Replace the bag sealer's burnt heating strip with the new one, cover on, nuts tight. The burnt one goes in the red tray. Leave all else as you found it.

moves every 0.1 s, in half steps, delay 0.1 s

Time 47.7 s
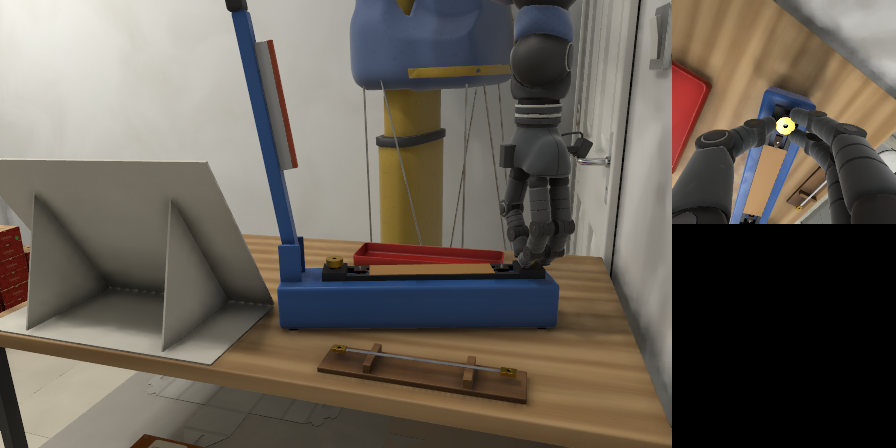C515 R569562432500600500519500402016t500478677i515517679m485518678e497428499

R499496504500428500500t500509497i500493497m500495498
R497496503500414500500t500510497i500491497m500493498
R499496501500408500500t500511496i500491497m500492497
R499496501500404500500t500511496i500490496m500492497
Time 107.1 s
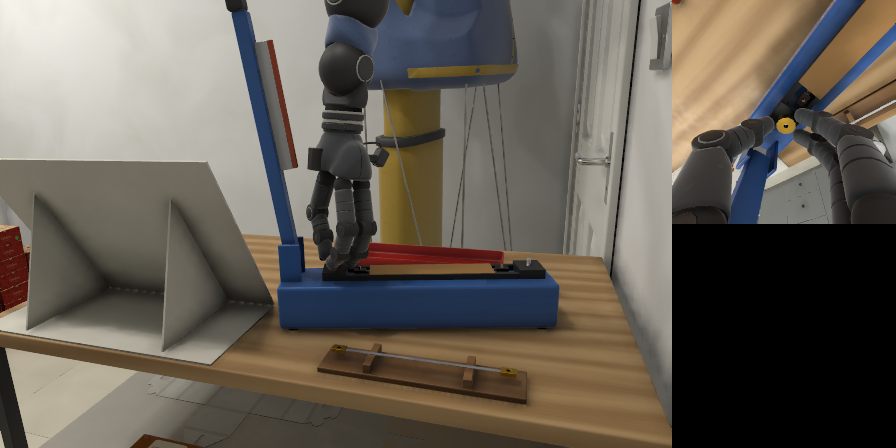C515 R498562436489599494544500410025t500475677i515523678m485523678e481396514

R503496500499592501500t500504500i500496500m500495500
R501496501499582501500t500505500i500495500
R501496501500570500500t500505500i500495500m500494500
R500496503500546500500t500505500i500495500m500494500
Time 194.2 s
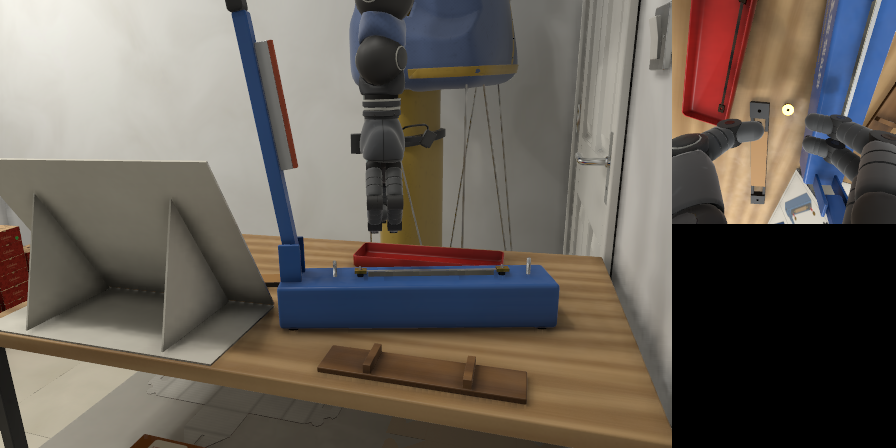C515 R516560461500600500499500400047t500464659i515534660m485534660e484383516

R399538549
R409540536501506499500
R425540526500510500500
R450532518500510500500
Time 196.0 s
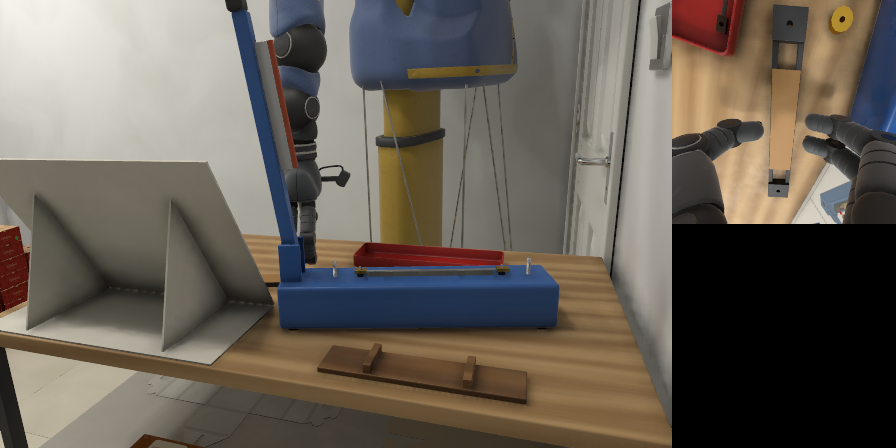C515 R483578474500600500494500400047t500464659i515534660m485534660e482387516

R487540504
R494532506
R499520501
R500514503
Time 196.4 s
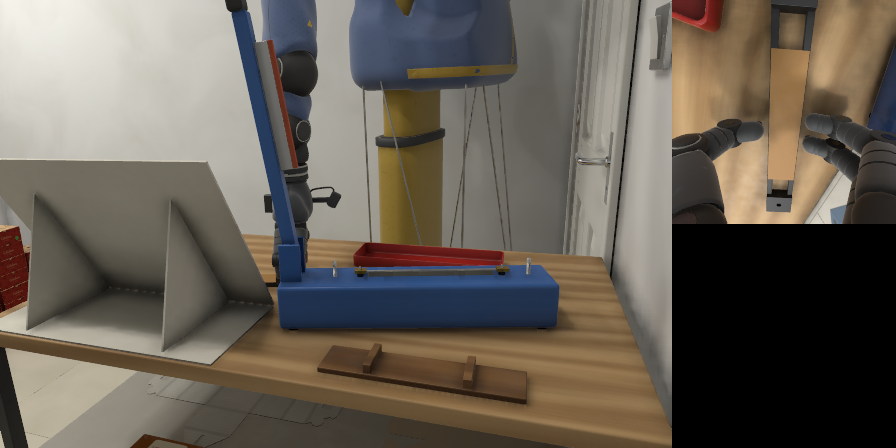C515 R479587475500600500494500400047t500464659i515534660m485534660e483395513

R501512504
R500506503
hold
Rt500504501i500496501m500495501
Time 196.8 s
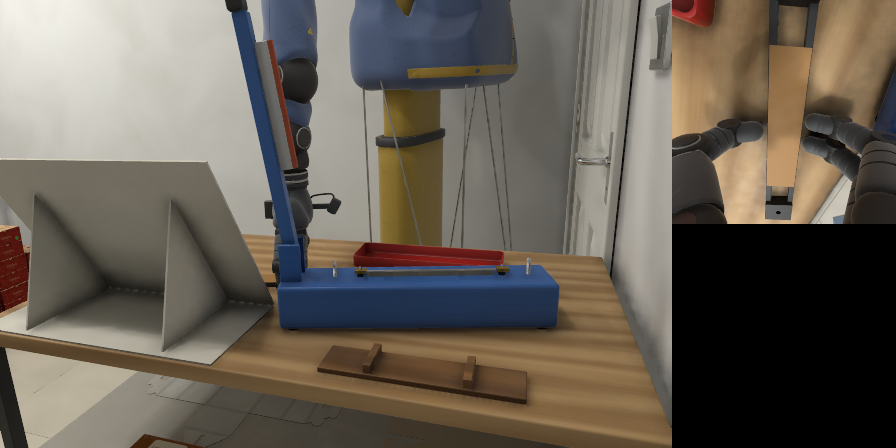C515 R479589475500600500494500400047t500465658i515534659m485534660e483397512

hold
Ri500496501
Rt500505500i500495500m500495500
Rt500505500m500495500
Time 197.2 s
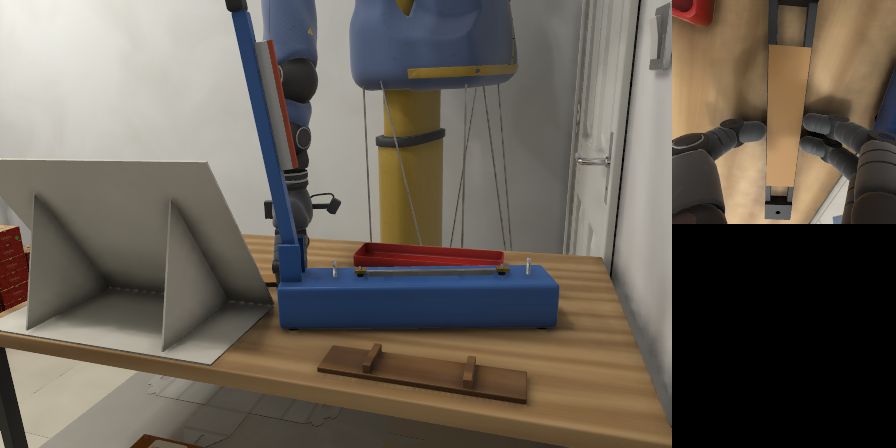C515 R479589474500600500494500400039t500468659i515530660m485530660e483397512

Rt500500499i500500501m500499500
Rt500504498i500497499m500497499
Rt500509497i500494498m500493498
Rt500512496i500491497m500491497
hold
Rt500511496i500491497m500490497
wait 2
R500494503
R500482503
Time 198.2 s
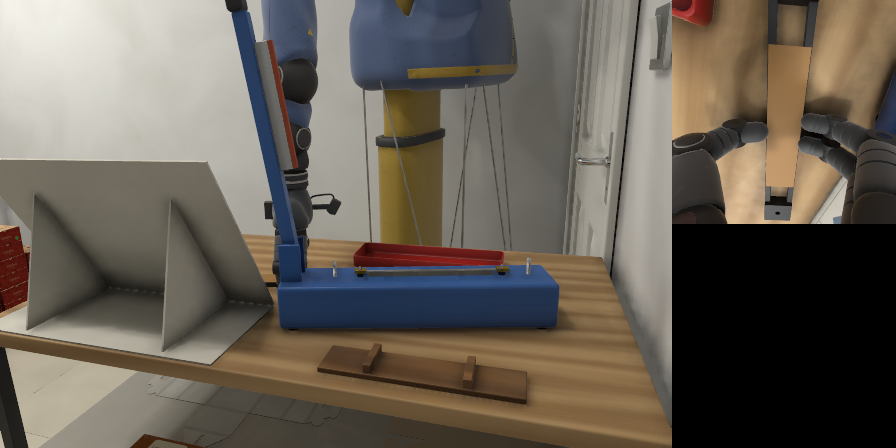C515 R479589475500600500494500400036t500470657i515529659m485528659e483397512

R503466503
R510450501
R534436497500496500500
R559426489500494500500
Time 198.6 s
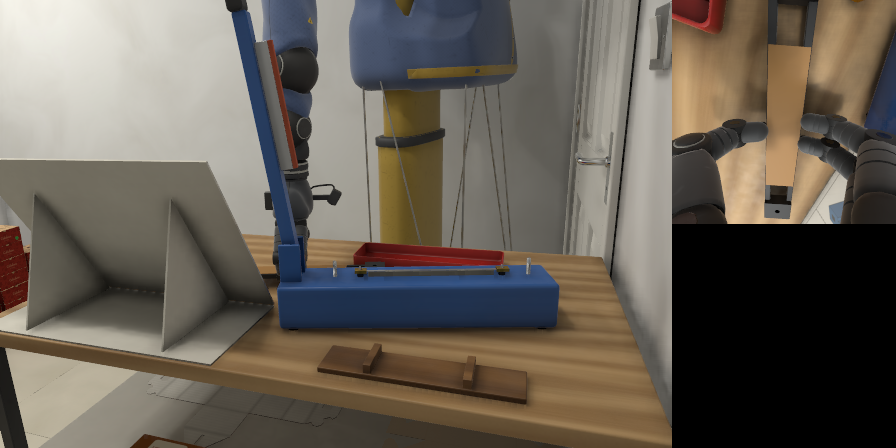C515 R480584475500600500494500400036t500470658i515528659m485528659e482392514

R588430481500496500500
R608440475
R616448470500502500500
R618454465501506499500
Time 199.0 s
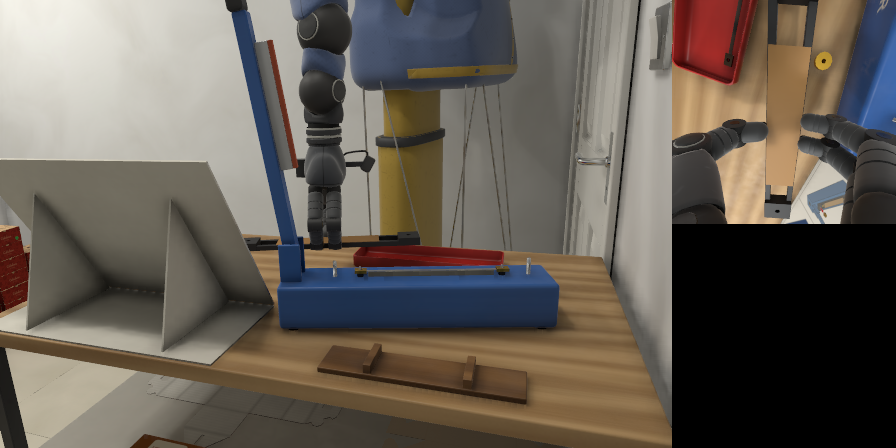C515 R498569471499600499497499400036t500470658i515528659m485528659e482382518

R615460457501508499500
R612464451500508500500
R611466444500506500500
R608470438
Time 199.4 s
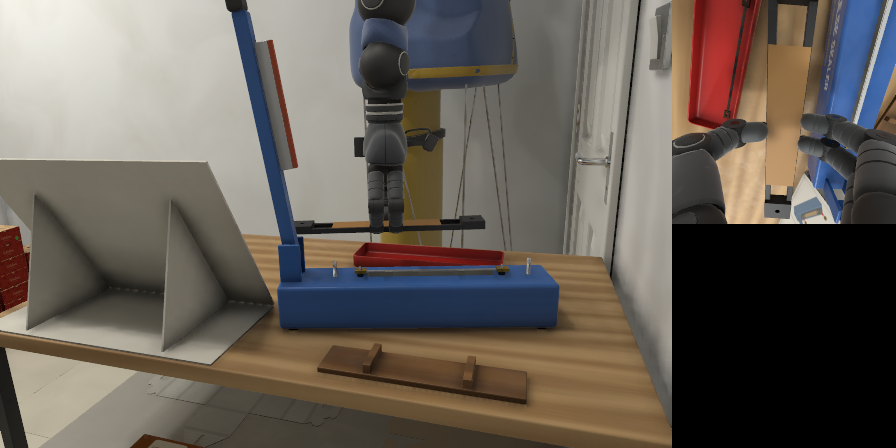C515 R523561461500600499492499400036t500470658i515528659m485528659e483385516

R595482440
R580492447500496500500
R555502462500494500500
R531508478
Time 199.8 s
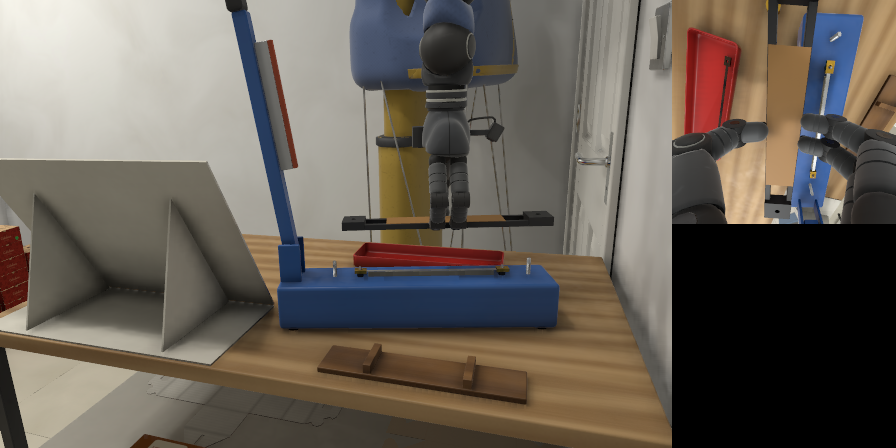C515 R543557448500600500492500400036t500470658i515528659m485528659e487398509

R513506493499498501500
hold
hold
hold
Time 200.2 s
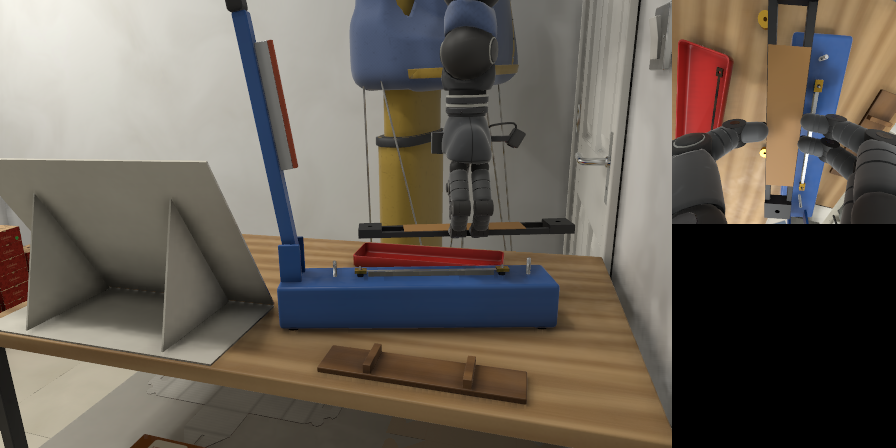C515 R548559445499600500494500400036t500470658i515528659m485528659e488403507

hold
hold
hold
R487496499
R476496493
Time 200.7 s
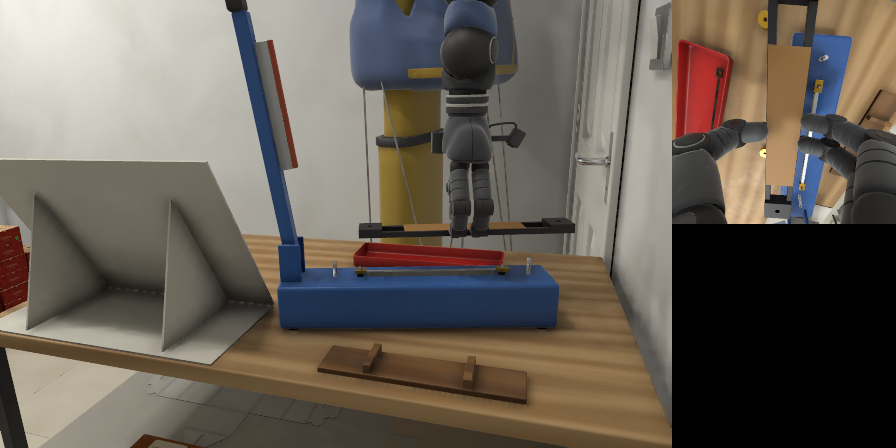C515 R548559445499600500494500400036t500470658i515528659m485528659e488403507

R463494486
R458496480501500499500
R455498474
R461502471503498500500
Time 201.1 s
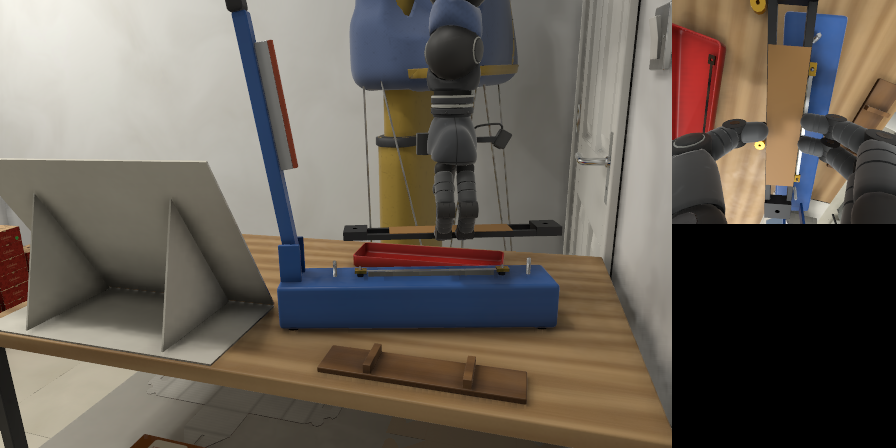C515 R541559441500600500494500400036t500470658i515528659m485528659e488402508

R471508470
R482516473501500501500
R490516484
R496512496
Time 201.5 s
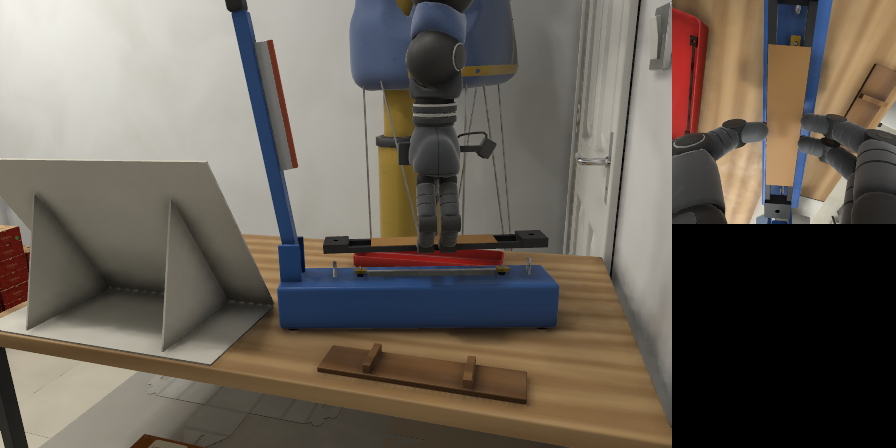C515 R534561434500600502495502400036t500470658i515528659m485528659e489405506

R497504503
R499498504
hold
hold
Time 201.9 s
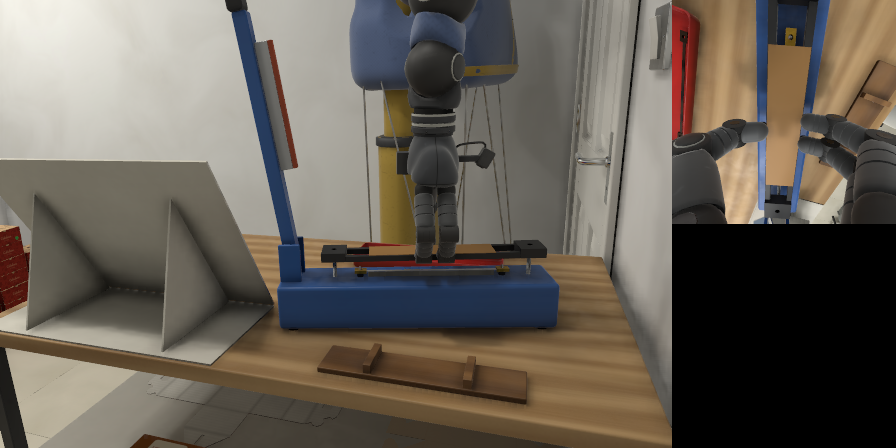C515 R533564433499600503495502400036t500470658i515528659m485528659e489407506

hold
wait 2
R500496503
R500498503499500501500
R500500503
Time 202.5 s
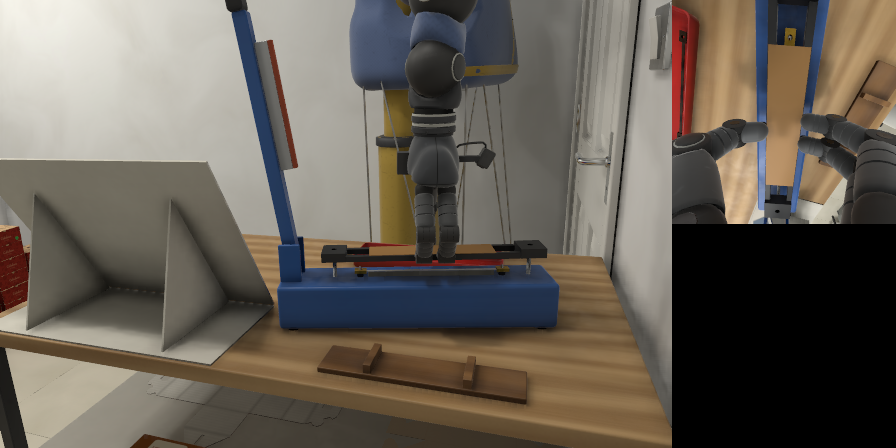C515 R534564433499600502495502400036t500470658i515528659m485528659e489407506

R501502504
R500502503
R500502503
R500502503
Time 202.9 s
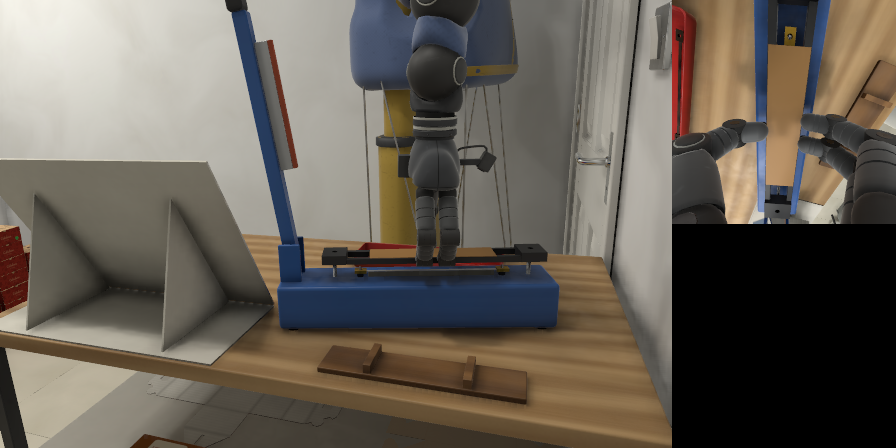C515 R534565433499600502495502400036t500470658i515528659m485528659e490408505

R500504503
R500504503
R500504503
R500504503
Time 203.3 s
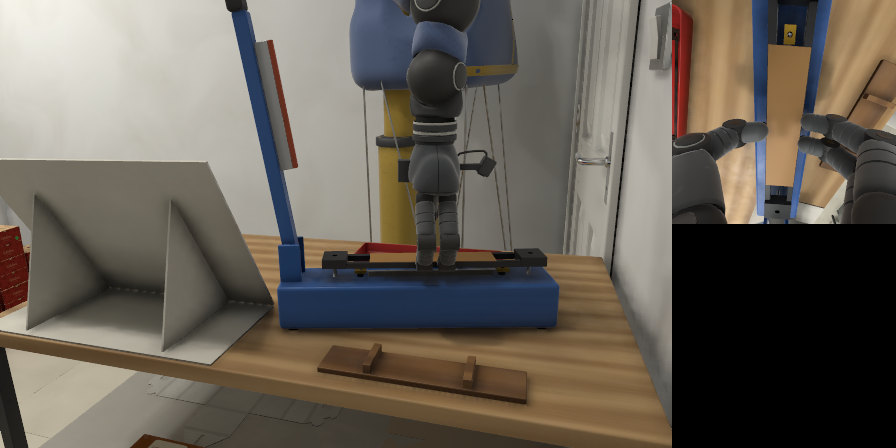C515 R534567433499600502495502400036t500470658i515528659m485528659e490410505

R500504503
R500502503500500500500
hold
hold
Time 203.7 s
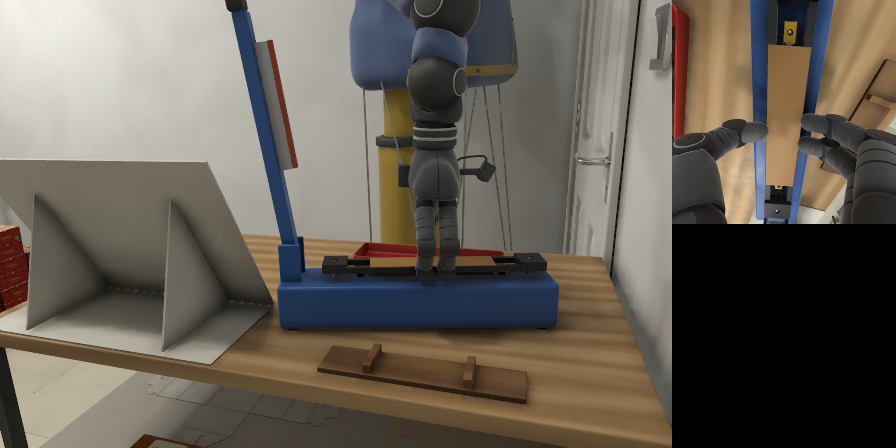C515 R534568433499600502495502400036t500470658i515528659m485528659e490411505

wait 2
R500500503
R500504503t500512495i500492498
R500506503
R500506503
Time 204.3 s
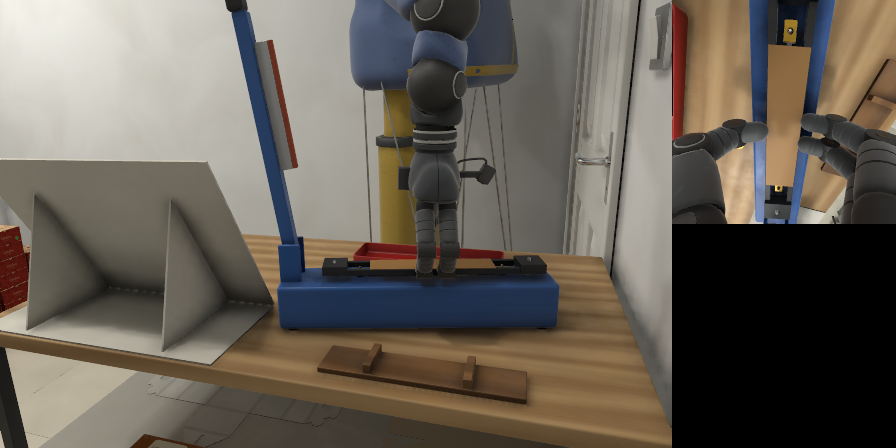C515 R534569433499600502495502400035t500470658i515528659m485528659e491412504

R500504503
R500502503
R500502503
Rt500509496i500494498m500493497
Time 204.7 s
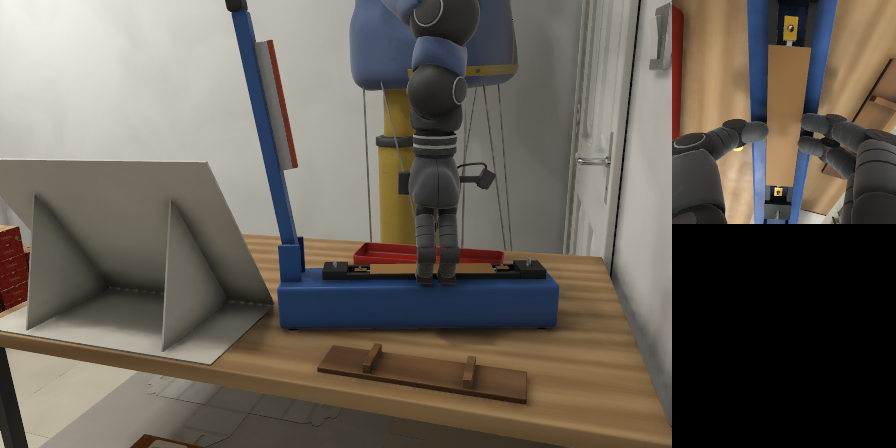C515 R534571433499600502495502400035t500470658i515528659m485528659e491413504

R500498503t500503499i500498500m500497499
Rt500499500i500501500m500501500
Rt500498500i500502500m500502500
Rt500497500i500504500m500503500
Rt500496500i500504500m500504500
Ri500504501m500504500
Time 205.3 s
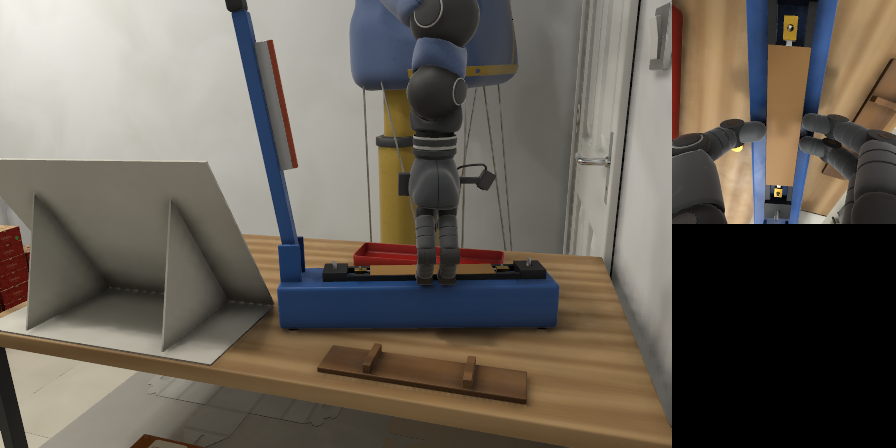C515 R534571433499600502495502400041t500467658i515531659m485530659e491413504

Ri500504501
Rm500503500
hold
Ri500503501
Rm500501501
hold
Rm500500501
R500490503i500503502
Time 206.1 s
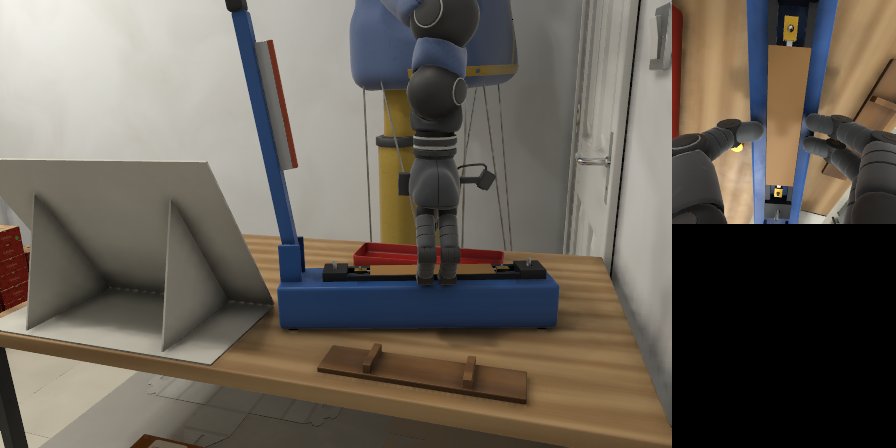C515 R534571433499600502495502400047t500464658i515534659m485534659e491413504

R500482503
R500474503i500500501m500499500
R499468504i500498499
R493454513i500498499
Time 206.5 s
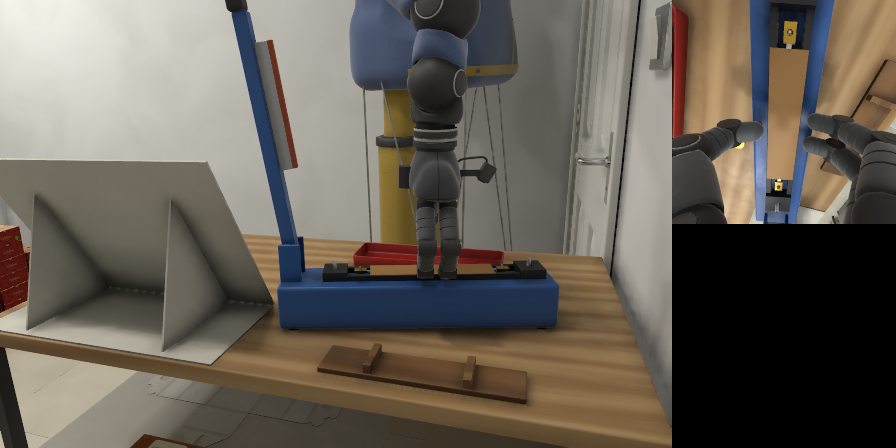C515 R534568433499600502495502400048t500464658i515536661m485534660e490411504

R486442523
R477440531
R474450537e481460521
R480466531e489474514
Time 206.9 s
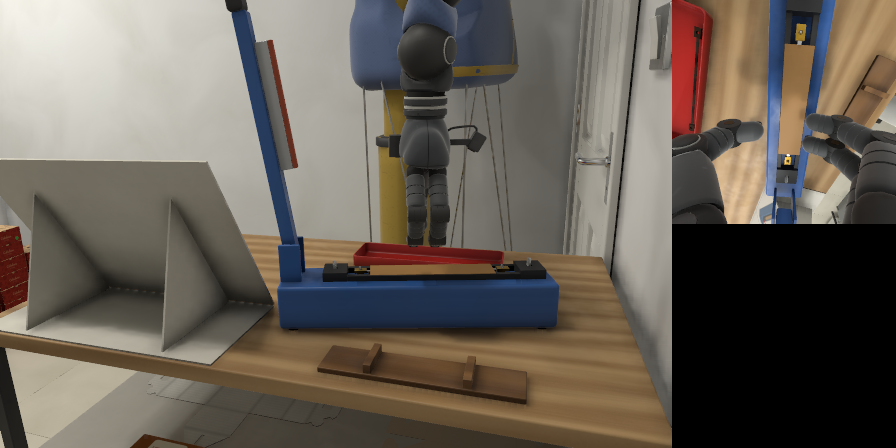C515 R530557438498600501495501400047t500464658i515535660m485534660e488400508

R487484521e499488504
R493496513e501504499
R499496504
hold
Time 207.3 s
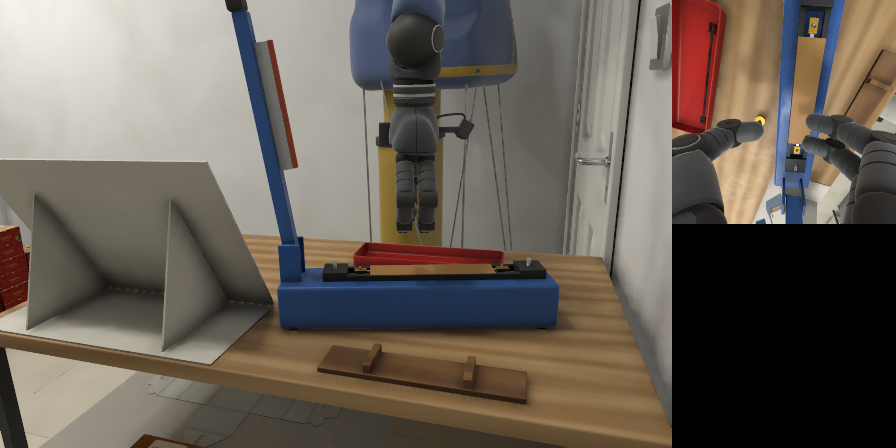C515 R528554441499600502495502400047t500464658i515535660m485534660e486394511

hold
Rm500501500
Rt500494507i500506507m500507507
Rt500480516i500524517m500524517
Rt500460519i500543518m500543518
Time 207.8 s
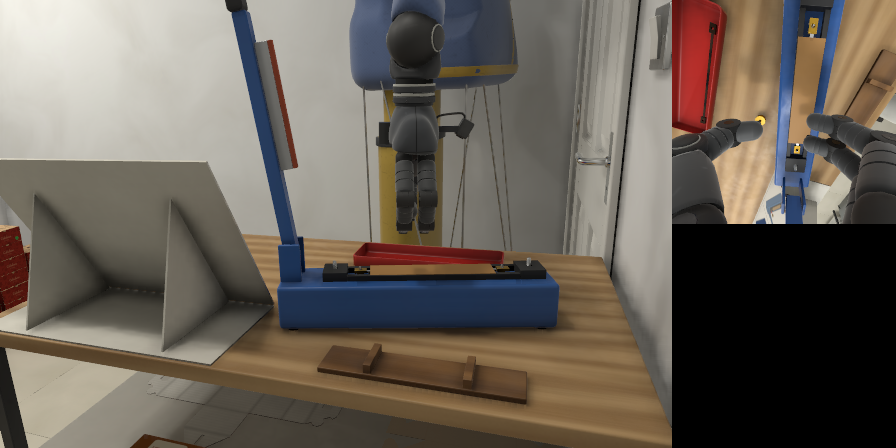C515 R528554441499600502495502400055t500461662i515538664m485538664e485394511

Rt500456512i500547510m500547510
hold
Rt500481498i500515499m500515499
hold
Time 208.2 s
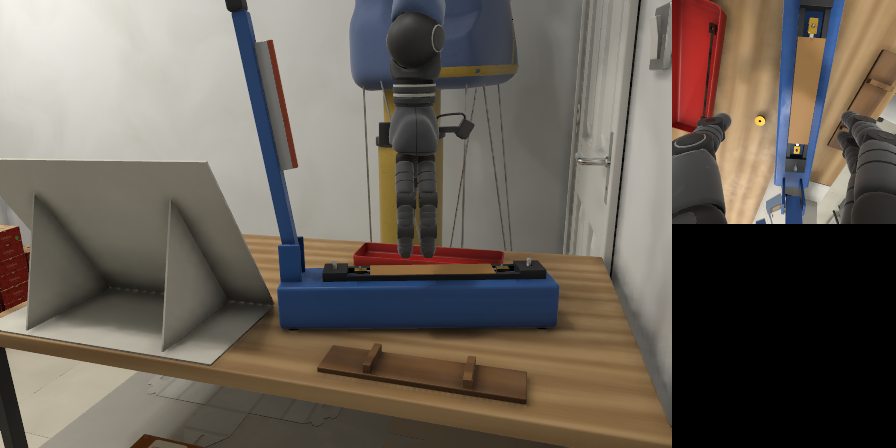C515 R528554441499600502495502400151t500415678i515588678m485588678e486394511

Rm500501500
R497496503500498500500t500504499i500495500m500496500
R494490506500490500500t500512500i500488500m500488500
R493482510500480500500t500512500i500489500
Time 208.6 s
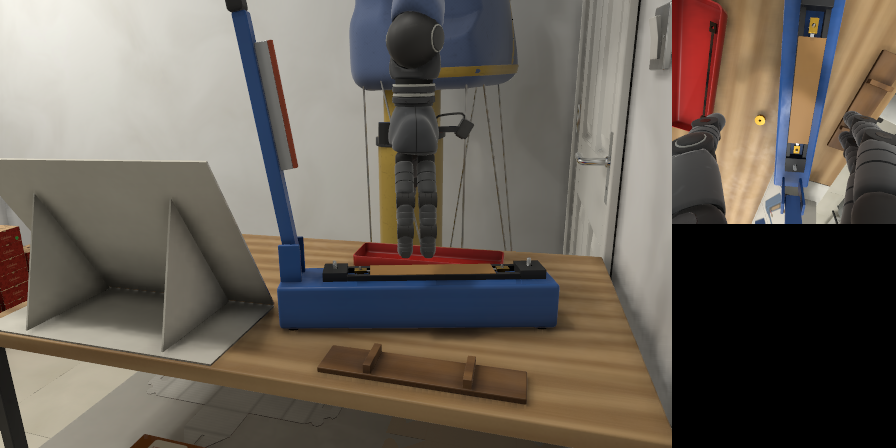C515 R527554441499600502496502400152t500412677i515587678m485588679e486394511

R490480521499460501500t500510500i500489500m500490500
R488484531499444501500t500507500i500489500m500490500
R490490538500434500500t500506500i500489500m500489500
R491496542500430500500t500505500i500489500m500490500
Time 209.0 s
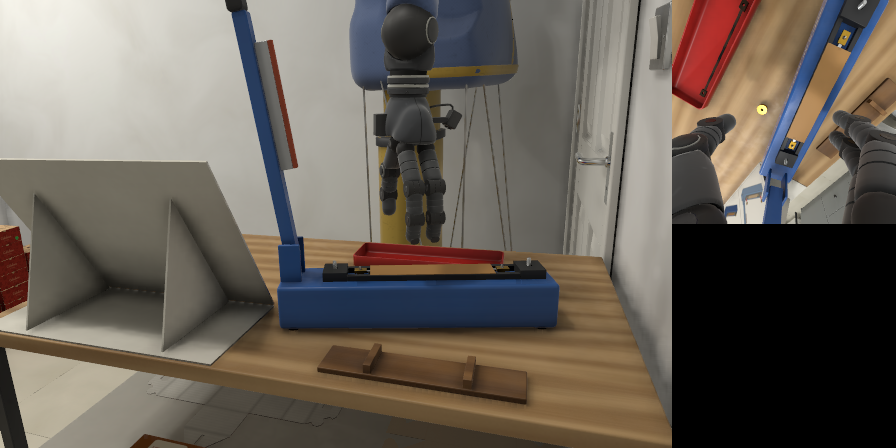C515 R525551446497600501529501404125t500425677i515572678m485573679e485388513

R491500542499430499500t500506500i500489500m500490500
R493506541499430499500t500507500i500489500m500489500
R491512537499430501500t500508500i500489500m500489500
R490518535500432500500t500508500i500489500m500489500
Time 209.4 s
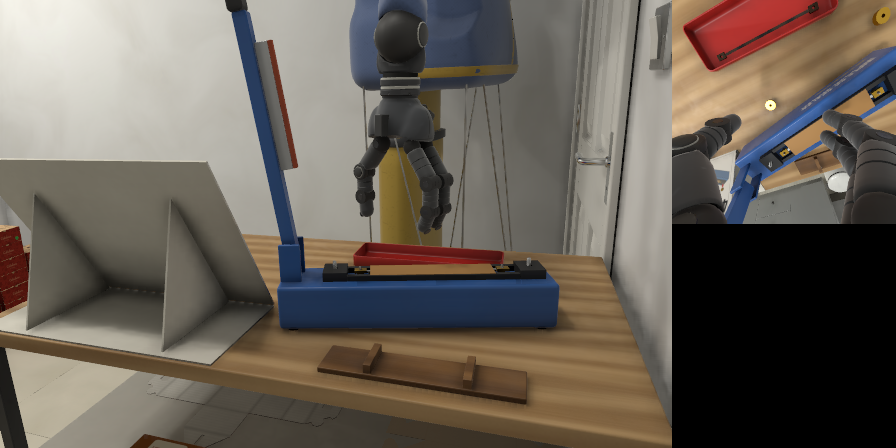C515 R524552454498600498574501433105t500432677i515559678m485560679e487381515

R487524527499440499500t500508500i500489500m500489500
R487528518499448499500t500508500i500489500m500489500
R486532514500458500500t500509500i500488500m500488500
R484532507500466500500t500509500i500488500m500488500
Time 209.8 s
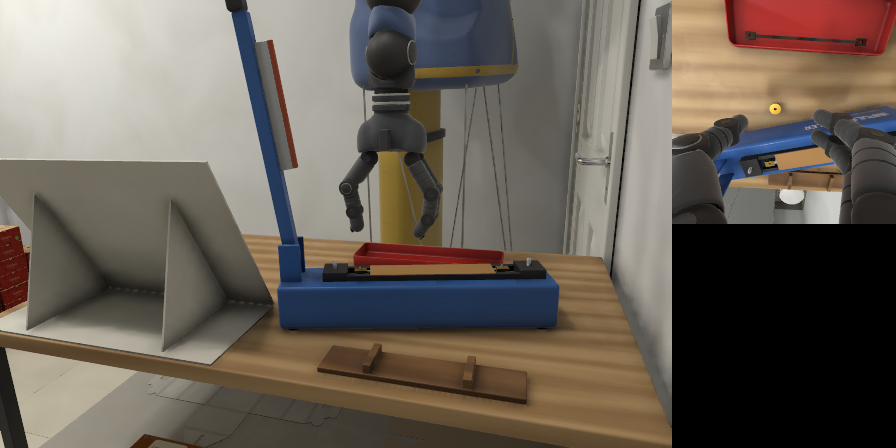C515 R521559459499600497596500471082t500442677i515546678m485547679e489379514

R486532500499474499500t500509500i500488500m500488500
R484532498499480499500t500511500i500487500m500487500
R484532496497484500500t500512499i500487499m500487499
R487532496499488501500t500512499i500494499m500494499
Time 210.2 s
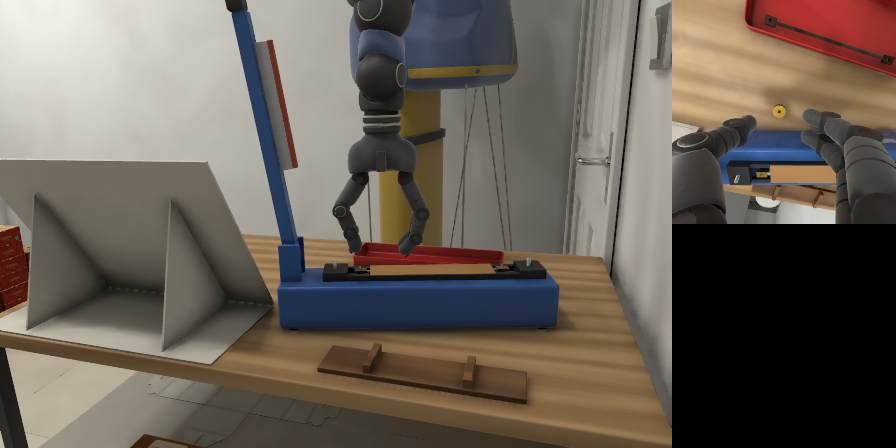C515 R518567458500600497599499490056t500454677i515532678m485533679e490384511

R490530496t500513500i500495500m500494500
R492524494500498500500t500512500
R496514499t500507500i500501500m500500501
Rt500504499i500495499m500494499
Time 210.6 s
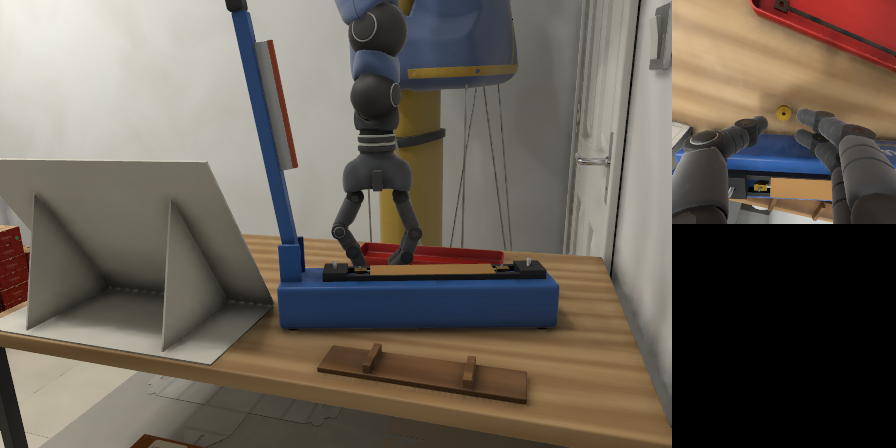C515 R516573457500600497600500494034t500469677i515525678m485526678e490390509

Rt500503500i500499500m500499500
Rt500505499i500496499m500495499
Rt500512497i500492498m500492498
Rt500501500i500501500m500501500
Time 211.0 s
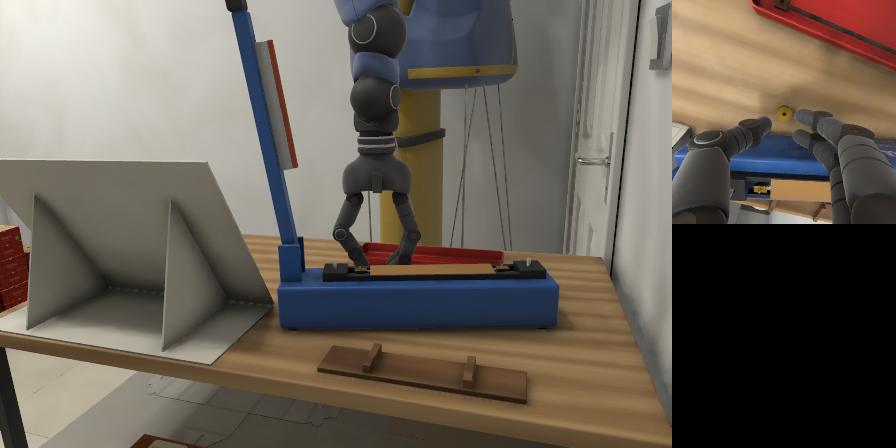C515 R516573457500600497600500494027t500474676i515523678m485523678e490390509

hold
hold
R499510504t500498501
R497524506497498500500
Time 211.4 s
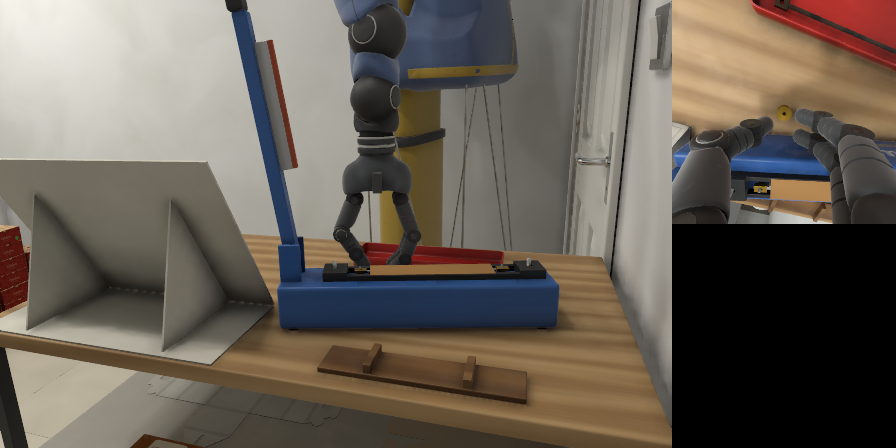C515 R516574457500600497600500494027t500474676i515524678m485524678e490391509

R497536503
R499536501
R500528503
R500518503
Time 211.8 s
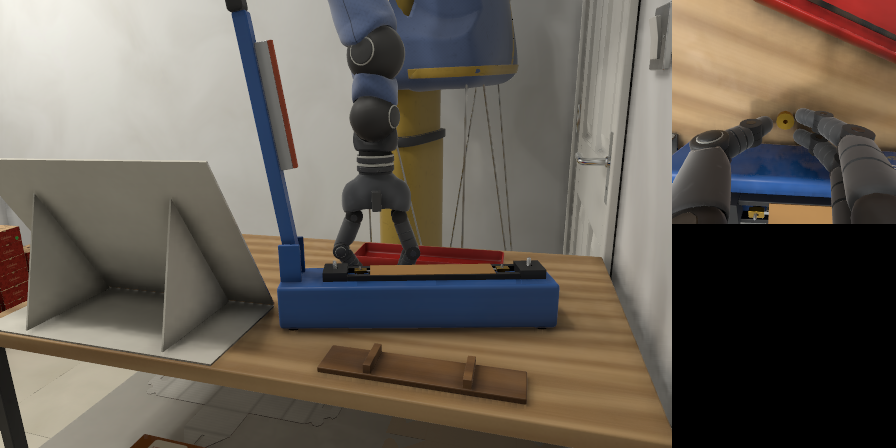C515 R515582457500600496600500495028t500474677i515524678m485524678e490397507

hold
hold
Rt500504500i500497500m500496500
Rt500505500i500496500m500495500
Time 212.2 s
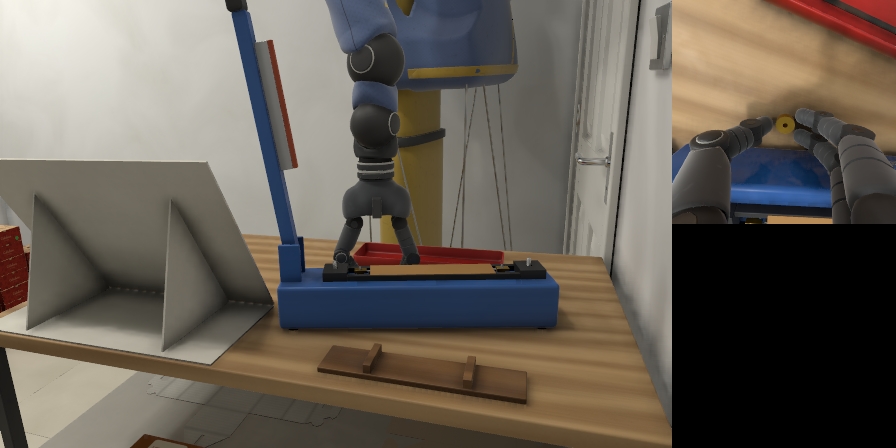C515 R516584457500600496600500495028t500474677i515524678m485524678e490399507

Rt500505500
Rt500505500i500496500m500495500
Rt500505500i500496500m500495500
Rt500505500i500496500m500495500
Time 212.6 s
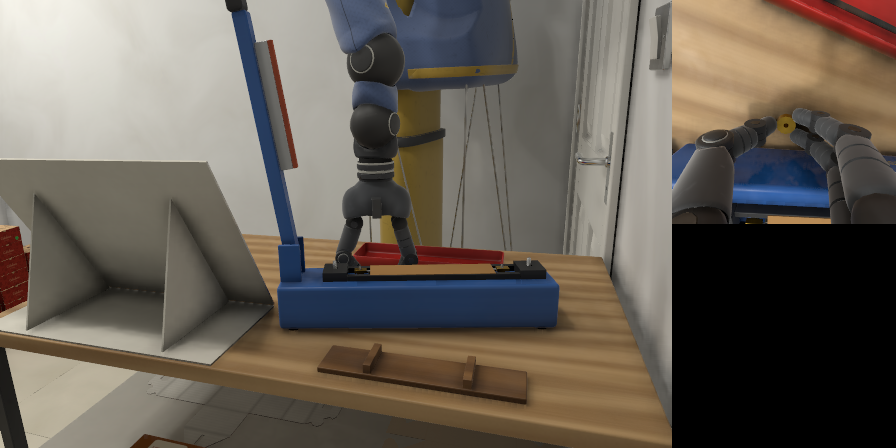C515 R515584457500600496600500495017t500480677i515520678m485519678e490399507

Rt500501500i500501500m500499500
Rt500504498i500498499m500498499
R500498503t500506497i500496498m500496498
Rt500508496i500494498m500494497
Rt500507497
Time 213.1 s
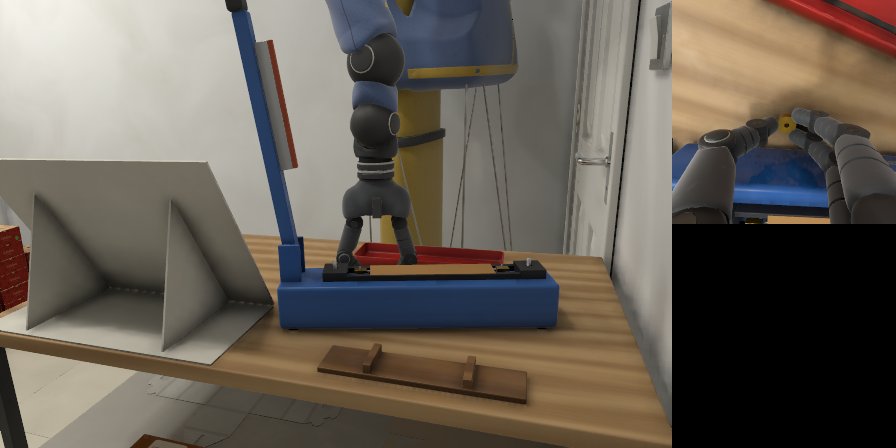C515 R516584457500600496600500495014t500481676i515519678m485517678e490399507

Rm500494498
hold
hold
R500488503
R499478504
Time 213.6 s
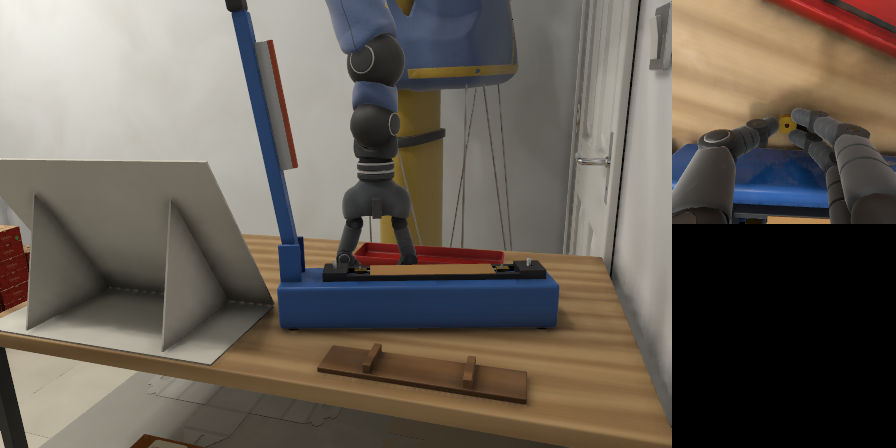C515 R516584457500600496600500495013t500482676i515519677m485517678e490399507

R499462504500502500500
R497450506500506500500
R490436507500520500500
R480428508500538500500
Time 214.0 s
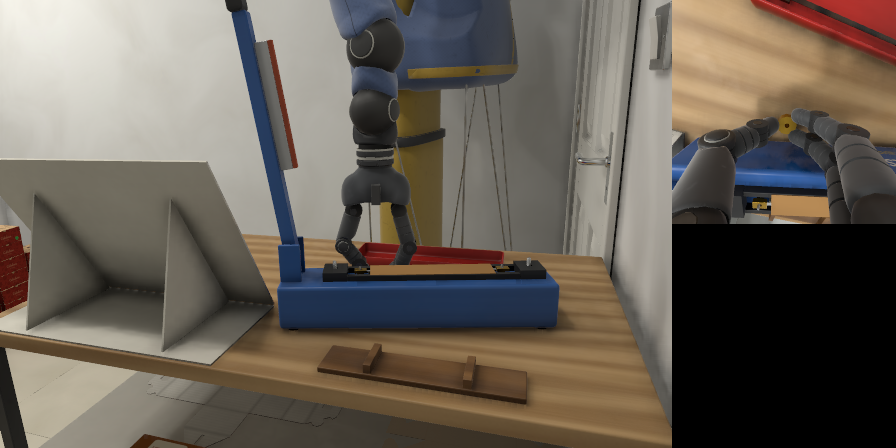C515 R515577457500600496600500493013t500482676i515519677m485517678e490393508

R466426491500556500500
R456432470501568499500
R451438445501568499500
R450444426499560499500
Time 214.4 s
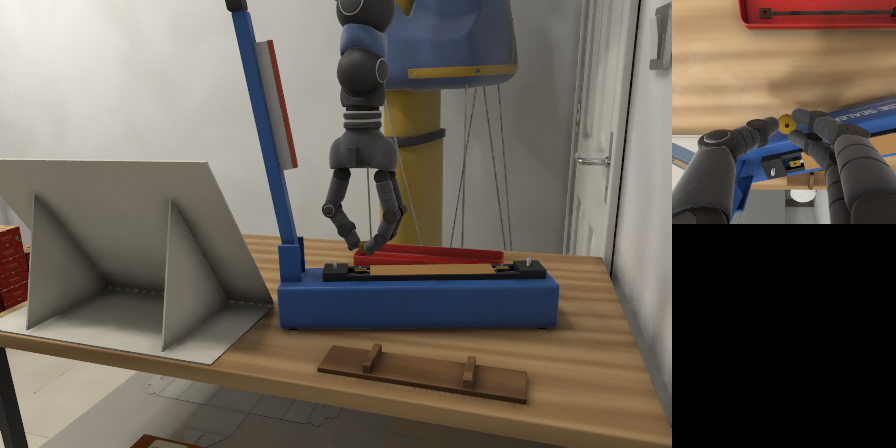C515 R508562455498600496590500455013t500482676i515519677m485517678e488381514

R455454426500544500500
R464462438500528500500
R476474456500514500500
R485484473500506500500
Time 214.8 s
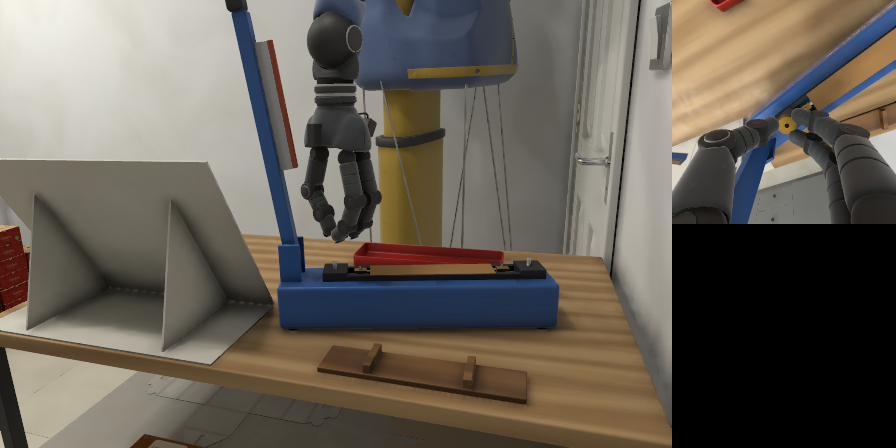C515 R499552439498600497569500427013t500482676i515519677m485517678e486381515

R492492489
hold
R500496503499500501500
hold
